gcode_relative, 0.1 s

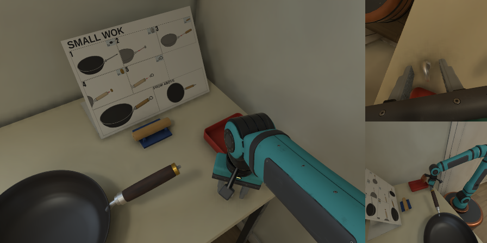R 501 -57 29, 1 0 -100, 62 78 0, 46. Camera 247 205 657, 61 -28 -74, -39 -92 3

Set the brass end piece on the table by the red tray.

G91 G1 X0.0 Y0.8 Z5.9 A0.0 B0.0 C0.0 S45.5
